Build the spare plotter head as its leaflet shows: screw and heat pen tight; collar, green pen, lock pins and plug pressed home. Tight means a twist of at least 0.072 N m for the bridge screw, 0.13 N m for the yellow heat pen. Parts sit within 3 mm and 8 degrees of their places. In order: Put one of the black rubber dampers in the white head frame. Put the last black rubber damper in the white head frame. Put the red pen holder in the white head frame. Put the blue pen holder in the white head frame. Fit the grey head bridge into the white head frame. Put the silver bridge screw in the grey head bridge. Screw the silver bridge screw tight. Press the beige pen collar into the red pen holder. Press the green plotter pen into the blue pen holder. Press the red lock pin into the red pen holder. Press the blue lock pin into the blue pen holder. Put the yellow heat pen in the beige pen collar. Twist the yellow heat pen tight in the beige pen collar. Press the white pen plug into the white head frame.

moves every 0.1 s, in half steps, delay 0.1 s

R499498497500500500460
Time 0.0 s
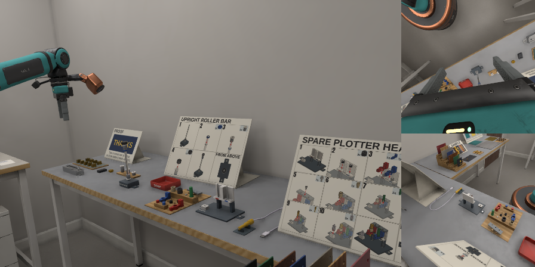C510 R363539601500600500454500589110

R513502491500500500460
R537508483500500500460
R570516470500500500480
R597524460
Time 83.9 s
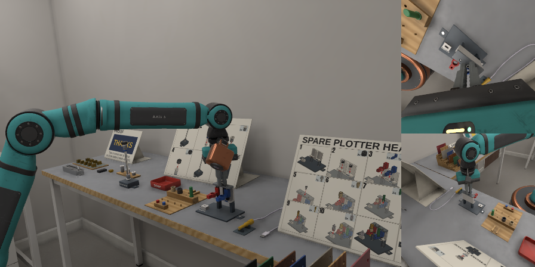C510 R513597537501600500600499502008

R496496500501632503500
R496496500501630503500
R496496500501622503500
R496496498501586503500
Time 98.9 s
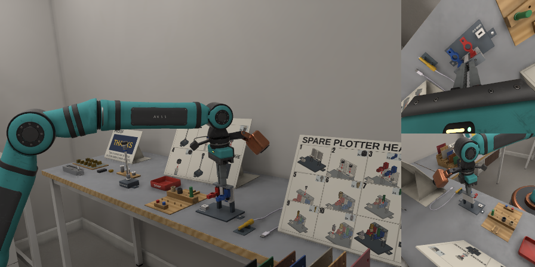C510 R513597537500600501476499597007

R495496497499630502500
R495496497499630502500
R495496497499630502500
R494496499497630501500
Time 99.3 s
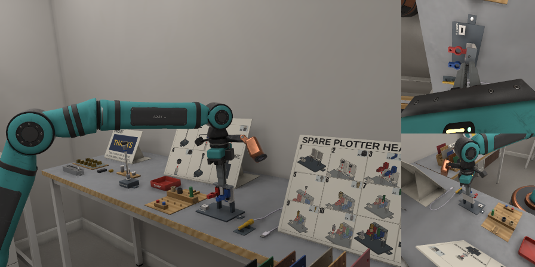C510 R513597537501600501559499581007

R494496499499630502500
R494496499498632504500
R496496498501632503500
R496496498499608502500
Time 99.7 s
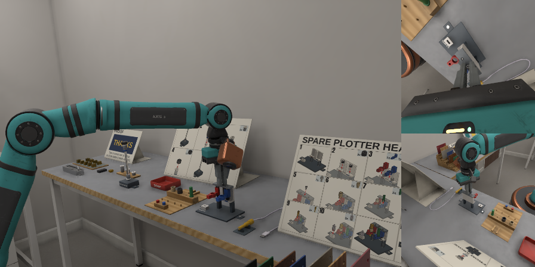C510 R513597537501600500596499526008

R496496500499566502500
R496496500
hold
hold
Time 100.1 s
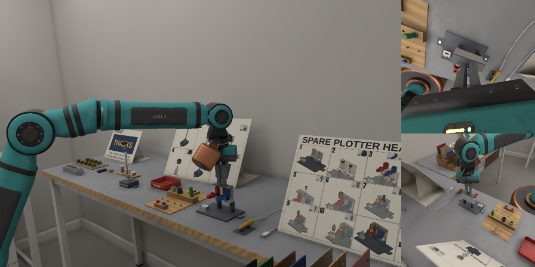C510 R513597537500600500598500478007

hold
R496496500500546500500
R496496500500592500500
R496496500500630500500
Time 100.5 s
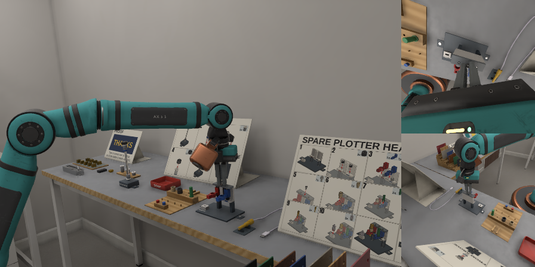C510 R512597537500600500594500466007

R497496501502630501500
R497496501502594501500
R497496501502550501500
hold
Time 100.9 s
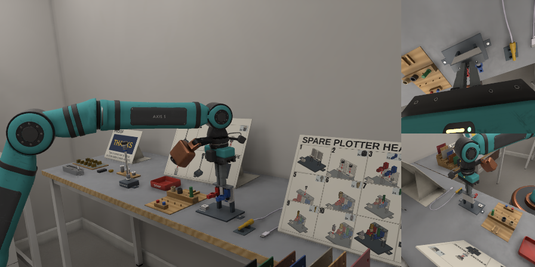C510 R512597537500600500552500415008

hold
hold
R498496499500500500522
hold
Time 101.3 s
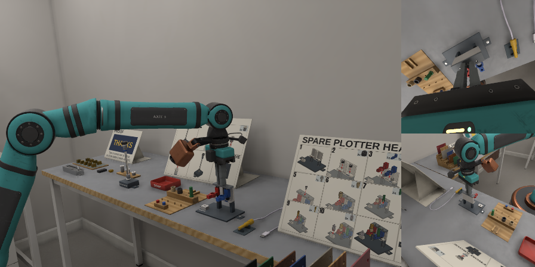C510 R512597537500600500549501413009

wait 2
R497496501
R493480505
R488464510500494500500
R479462521500466500500
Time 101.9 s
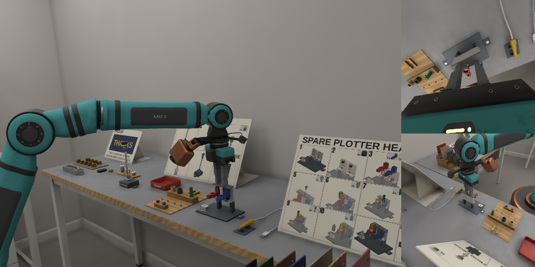C510 R512596537500600500549500413029

R470476530500432500500
R460490541500406500500
R453496546500398500500
R447496550498396499500
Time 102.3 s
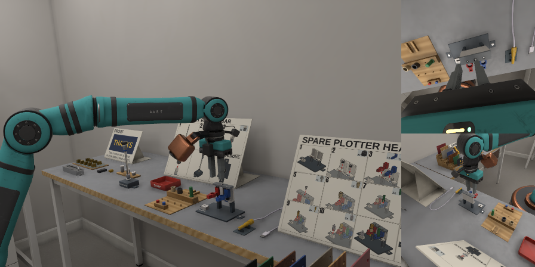C510 R508592541499600500574501432029

R447496550501394498500
R446498552501394498500
R448498553500394500500
R446498552500394500500
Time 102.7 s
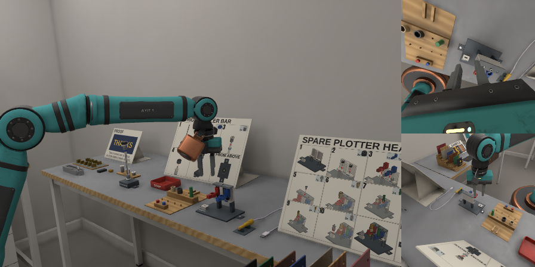C510 R500592550500600500599500489029

R448496553500394500500
R449496551500394500500
R449496551500396500500
R447498550501396498500
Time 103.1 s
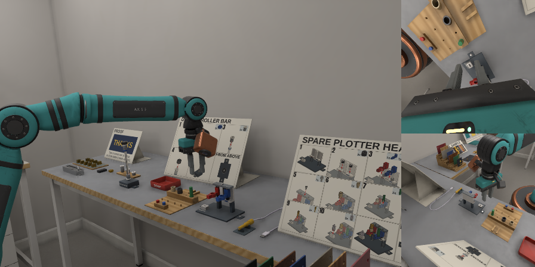C510 R491592559500600500587501550029

R447498550503396499500
R447498550503394499500
R449498551500394500500
R450498549500394500500
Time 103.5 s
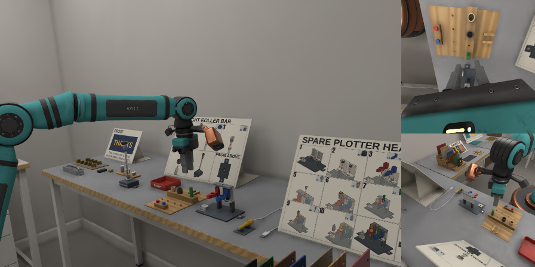C510 R481592569500600500533500594029

R451500545500396500500
R458504540502396501500
R464506534502398501500
R470512530502402501500
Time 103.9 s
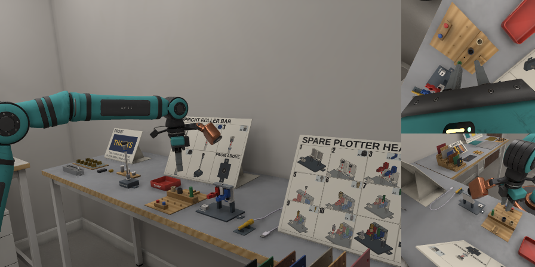C510 R474592576500600499479501598029

R472516526502414501500
R472532526502442501500
R471546528
R475552524
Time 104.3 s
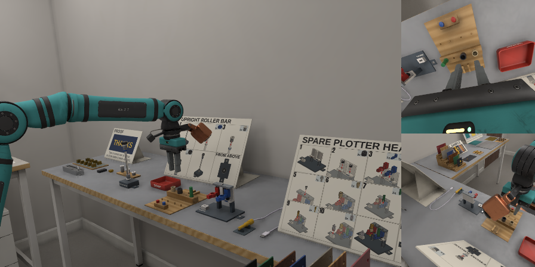C510 R470595581500600500433500574029

R482552514
R491542505
R495532502
R497520501
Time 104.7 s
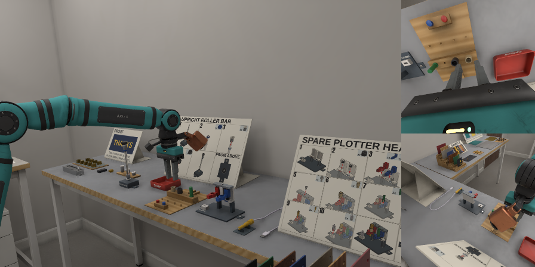C510 R466605584500600500430500572029

R498512499
hold
hold
R498498499
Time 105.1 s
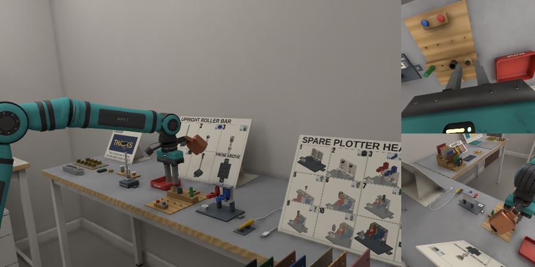C510 R466608584500600500431500572029

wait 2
R499510497
R499520497
R499530497
R498530499
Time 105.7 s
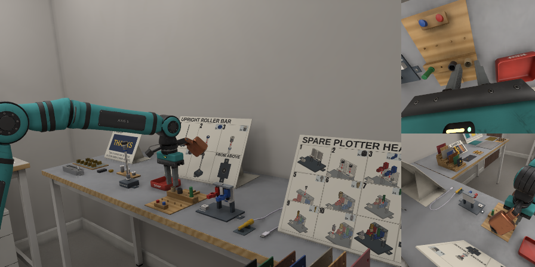C510 R466611584500600500431500572029

R498524499
R498518499
hold
hold
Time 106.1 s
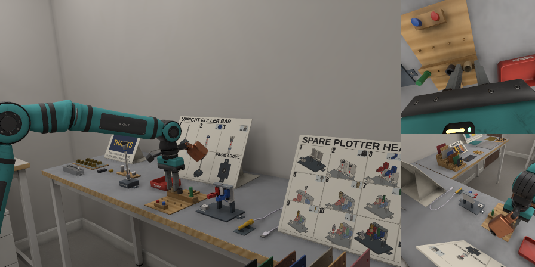C510 R466615584500600500431500572029

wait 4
R501498498
hold
hold
R499498497500500500471
hold
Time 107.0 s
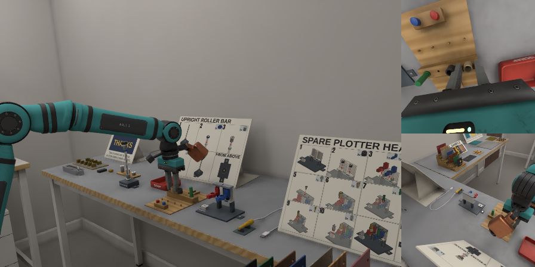C510 R466615584500600500431500572029

hold
hold
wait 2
R499476497
R499454497
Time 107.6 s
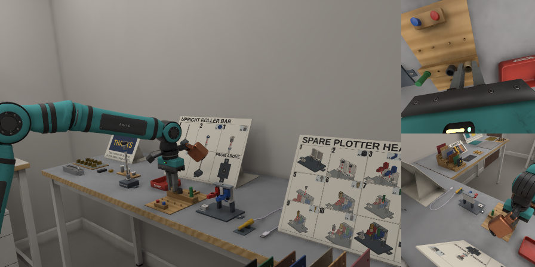C510 R466615584500600500431500572018

R501418494
R506398487
R525396468
R543410443
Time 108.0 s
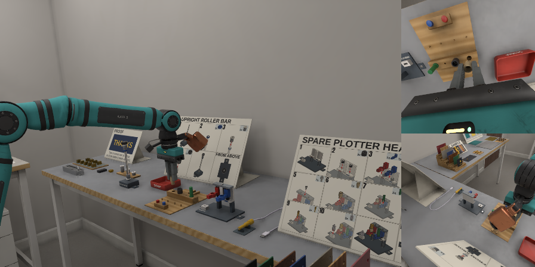C510 R467600582500600500431500572018

R562442419501500498500
R573468404
R578488398
R579496396
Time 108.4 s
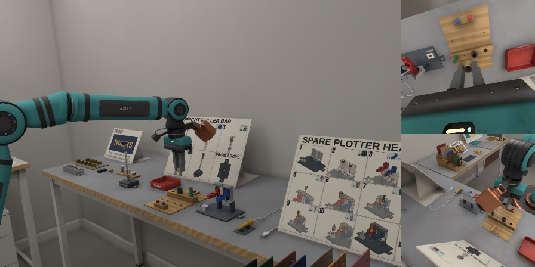C510 R477592570500600501431500572018

R578498398
R578498400501500498500
R570498405
R564498413
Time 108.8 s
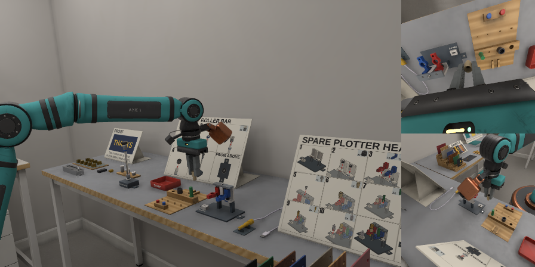C510 R492592551501600502431499572018

R556498425
R549502435
R539510448
R528516460
